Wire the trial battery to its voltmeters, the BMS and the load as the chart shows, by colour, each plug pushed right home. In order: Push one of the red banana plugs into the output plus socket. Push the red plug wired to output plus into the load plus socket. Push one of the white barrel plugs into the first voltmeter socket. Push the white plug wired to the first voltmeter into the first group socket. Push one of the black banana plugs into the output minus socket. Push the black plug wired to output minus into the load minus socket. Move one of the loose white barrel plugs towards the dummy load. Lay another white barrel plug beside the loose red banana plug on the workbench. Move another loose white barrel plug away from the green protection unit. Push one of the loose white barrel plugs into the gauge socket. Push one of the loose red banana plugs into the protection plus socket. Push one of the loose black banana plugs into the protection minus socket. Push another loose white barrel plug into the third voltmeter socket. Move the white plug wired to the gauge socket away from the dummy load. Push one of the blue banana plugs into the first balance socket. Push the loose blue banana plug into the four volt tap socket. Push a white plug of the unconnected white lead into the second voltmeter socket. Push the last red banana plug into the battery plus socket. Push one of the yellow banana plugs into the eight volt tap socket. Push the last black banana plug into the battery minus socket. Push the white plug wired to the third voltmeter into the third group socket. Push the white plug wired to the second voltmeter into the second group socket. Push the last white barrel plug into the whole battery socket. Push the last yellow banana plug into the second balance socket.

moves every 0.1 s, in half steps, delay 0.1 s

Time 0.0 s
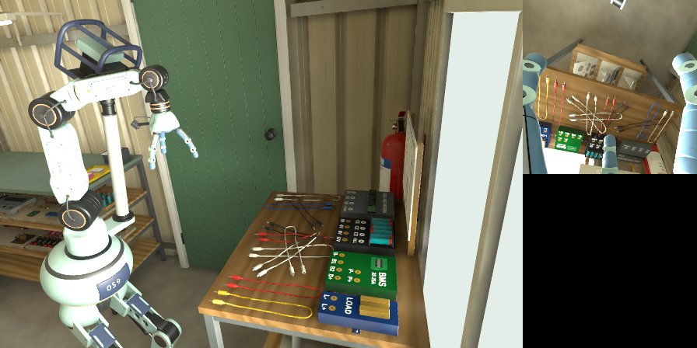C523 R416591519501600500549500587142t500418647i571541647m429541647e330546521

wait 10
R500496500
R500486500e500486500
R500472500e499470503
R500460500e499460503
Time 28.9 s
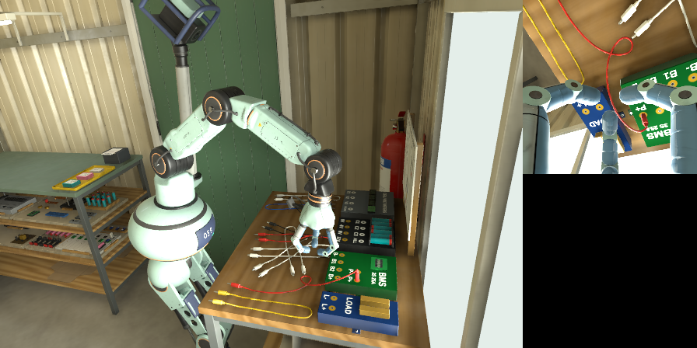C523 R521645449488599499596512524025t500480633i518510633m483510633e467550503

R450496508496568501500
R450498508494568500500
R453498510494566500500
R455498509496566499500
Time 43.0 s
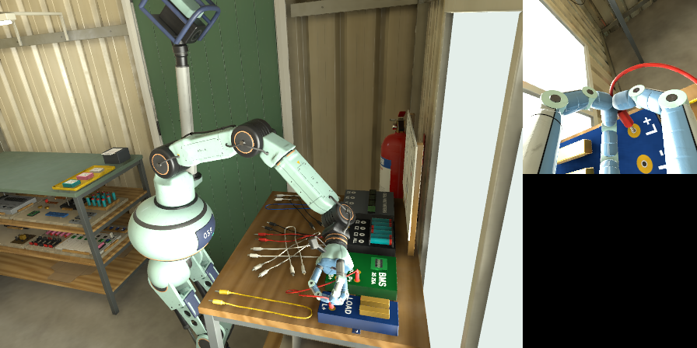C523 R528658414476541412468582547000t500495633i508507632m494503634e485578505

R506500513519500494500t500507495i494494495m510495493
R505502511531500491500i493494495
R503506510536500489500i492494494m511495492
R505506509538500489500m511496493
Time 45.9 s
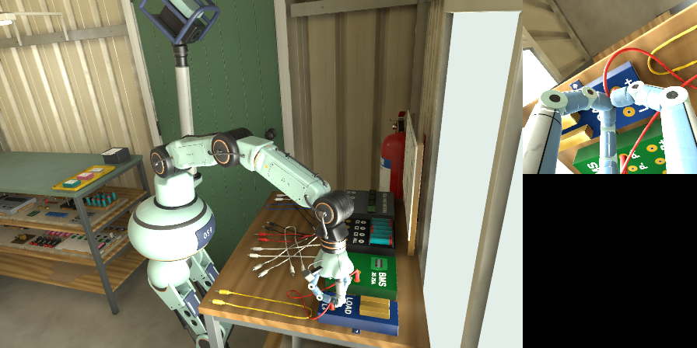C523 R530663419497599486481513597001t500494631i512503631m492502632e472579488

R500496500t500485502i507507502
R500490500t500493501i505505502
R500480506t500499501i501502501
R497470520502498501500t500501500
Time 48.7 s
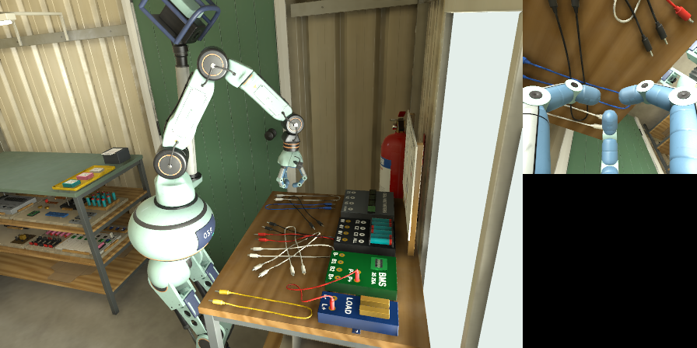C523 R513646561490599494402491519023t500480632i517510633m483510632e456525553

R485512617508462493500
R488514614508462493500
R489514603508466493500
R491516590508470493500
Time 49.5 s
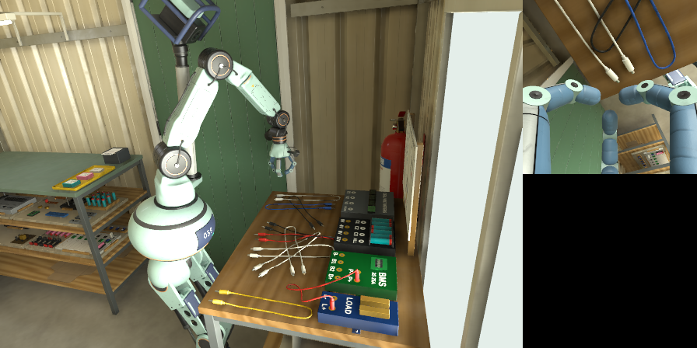C523 R508651601500600499404500471023t500480632i517510633m483510632e456527569

hold
hold
R504516501
R507536502
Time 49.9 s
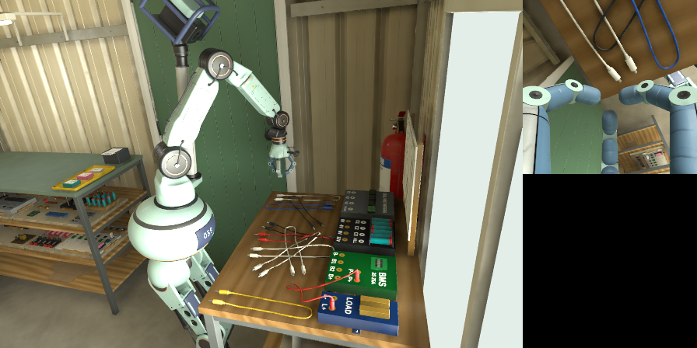C523 R508652602500600500404500471023t500480632i517510633m483510632e457528569

R510558505500502500500
R511572507500504500500
R510574505
R507568504
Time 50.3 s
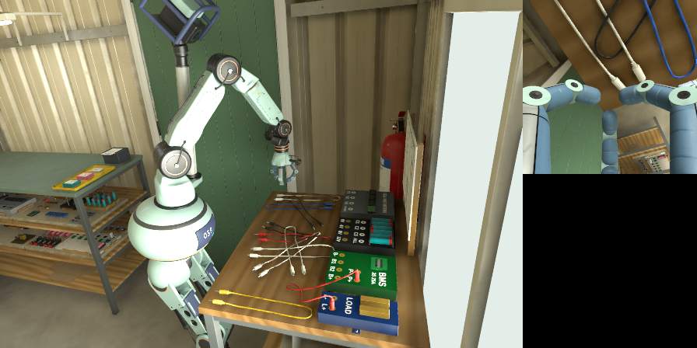C523 R510666603500600500404500472023t500480632i517510633m483510632e466536574

R502556501
R500544500502502499500
R500528500
R500516500
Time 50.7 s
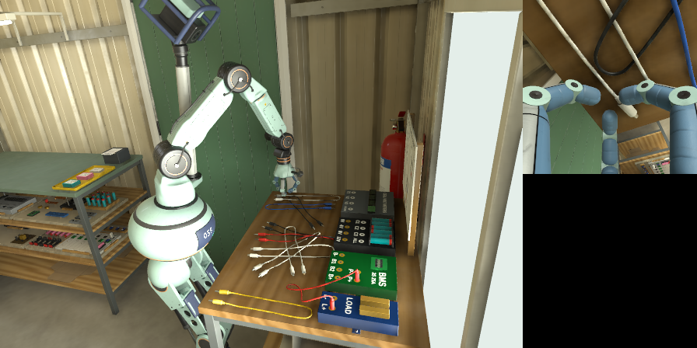C523 R511678603500600500404500473023t500480632i517510633m483510632e472542577

R500508500
hold
hold
Ri501500500
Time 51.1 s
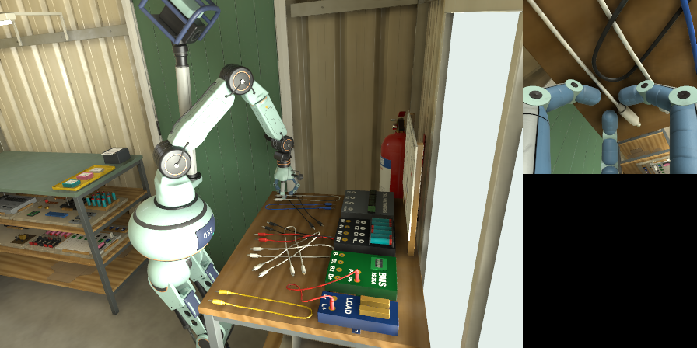C523 R511679604500600500404500473023t500480632i517510633m483510632e472543577

Rt500503500i497498500m503499500
Rt500505500i496498500m504498500
Ri496498500
Rt500504500i496498500m504498500
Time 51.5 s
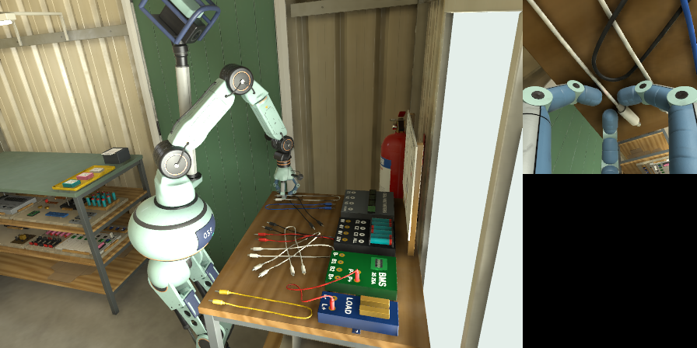C523 R511679604500600500404500473017t500484632i514508633m486508632e472543577

Rt500504500i496498500m504498500
Rt500504500i496498500m504497500
Rt500504500i496497500m504497500
Rt500504500i496497500m504497500
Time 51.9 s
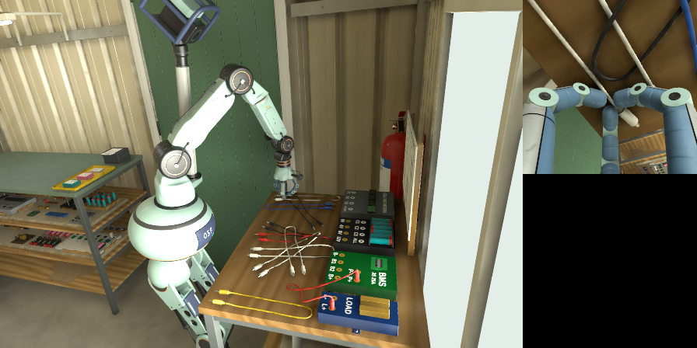C523 R511679603500600500404500473008t500488633i510506633m490506632e472543577

Rt500505500i498498500m505498500
Rt500505499i500500499m505498499
R500502500t500506499m506498499
Rt500506499m506497499
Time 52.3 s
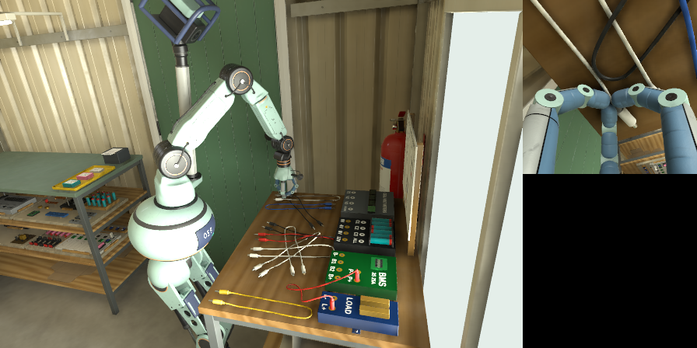C523 R511679604500600500404500473003t500492633i510506634m492504634e472543577

Rt500506499m506497499
Rt500506499m506497499
Rt500504497i495496497m506497496
Rt500508493i489493492m511493490
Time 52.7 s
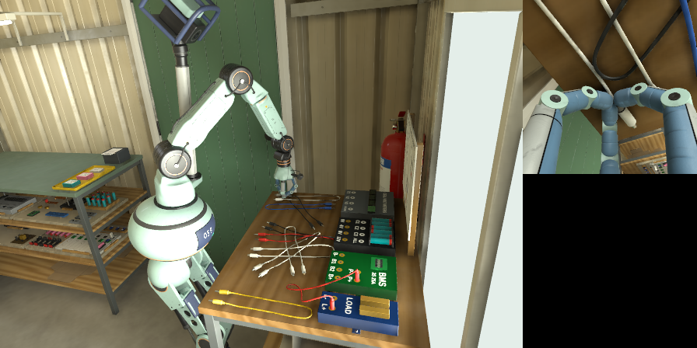C523 R511678604500600501404500473001t500495634i511507634m494504635e472542577

Rt500512490i485491488m516491485
R499498498m516491486
R499492498i486491489
R500480500t500509493i489493491m513492489
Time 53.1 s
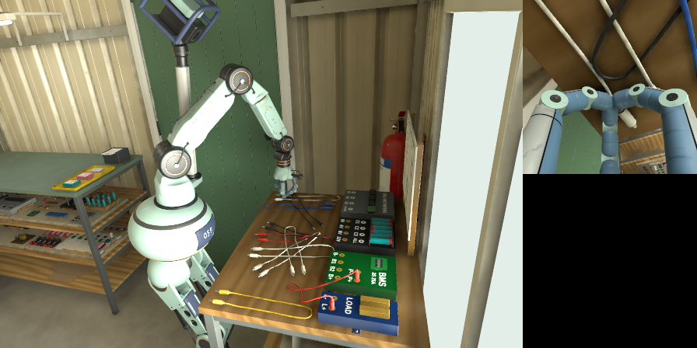C523 R511678603500600500404500473000t500495633i509506633m494504634e472542577

R500468500t500506495i493495495m509494493
R500456500
R500446500
R500440500
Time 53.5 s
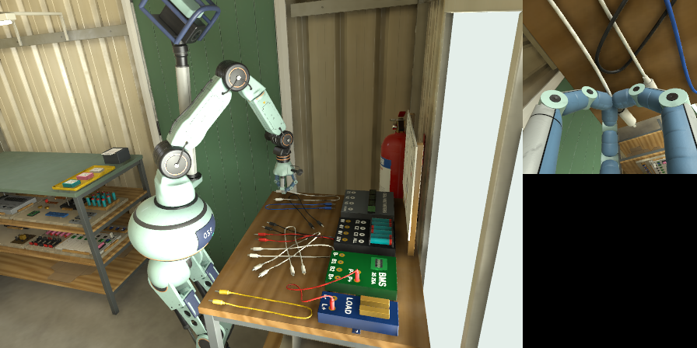C523 R511670603500600500404500473000t500495633i510506633m494503634e466536574

R500440500
R500450500
R501464502
R501480502t500507496
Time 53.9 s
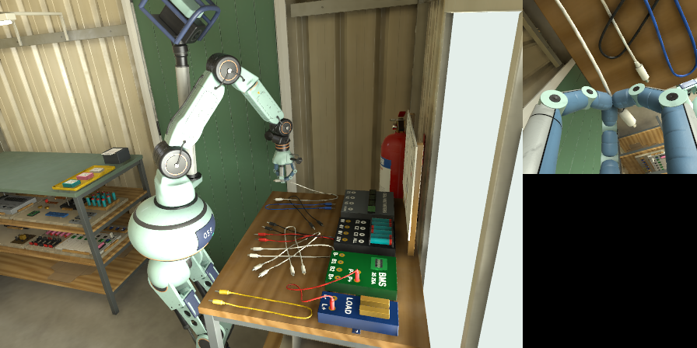C523 R511658603500600501404500473000t500495633i510506633m494503634e461531571

hold
hold
R500500500
R500498500
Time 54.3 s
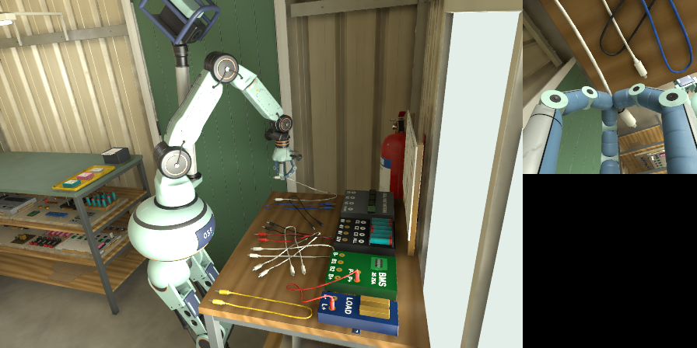C523 R511657604500600500404500473000t500495634i510506633m494503634e460530571

R503480497501500498500
R506456492504502493500
R511416486508506485500
R517380480510510478500
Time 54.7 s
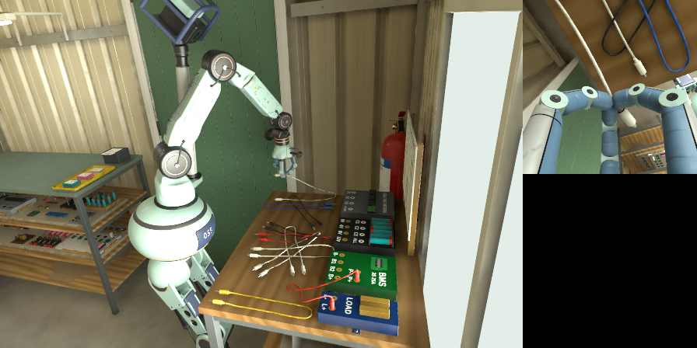C523 R512652603503600502404503474000t500495634i510506633m494503634e457528569

R521368479513528480500t500507495
R526380482515548487500t500508494i491494493m511494491
R530404487516560497500t500509493i490494492m513493490
R530424489514564504500t500510493i489493491m514492489
